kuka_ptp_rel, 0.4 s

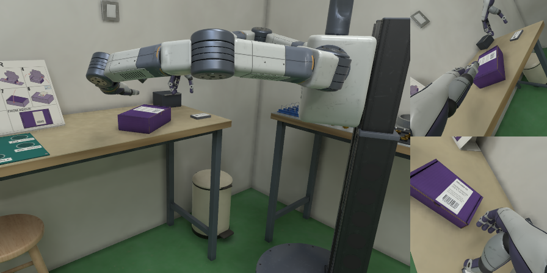R joints 105 32 -103 88 79 -68 56, 638 -122 960, -14 -1 -99, 99 5 -14, 69, tips 15 5 124, 21 89 126, 4 89 126, -13 90 122, -28 92 108. L joints 100 47 -114 59 -21 58 101, 676 277 944, 12 -28 -95, -37 88 -30, 28, tips 55 -104 74, 26 -141 100, 4 -153 102, -18 -145 97, -40 -123 85. Torso joints 614. Camera 98 1114 1186, 31 -90 -31, -94 -34 3

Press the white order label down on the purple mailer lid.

R: PTP_REL {A1 0.06, A2 0.08, A3 0.01, A4 0.17, A5 -0.03, A6 -0.03, A7 0.09}
R: GRIP(69.6)
L: PTP_REL {A1 0.00, A2 0.23, A3 0.10, A4 0.19, A5 0.03, A6 -0.10, A7 -0.19}
L: GRIP(27.9)
